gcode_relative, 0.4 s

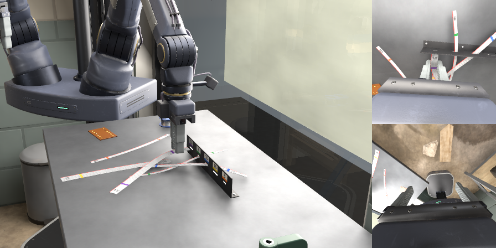R 439 75 1105, 0 0 -100, 0 -100 0, 110. L 354 545 881, 0 1 -100, 71 71 0, 17. Camera 1235 972 1294, -85 -39 -34, -42 91 0

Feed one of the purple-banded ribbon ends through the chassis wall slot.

T2 G91 G1 X-1.3 Y1.1 Z-0.2 A0.0 B0.0 C0.0 S10.8
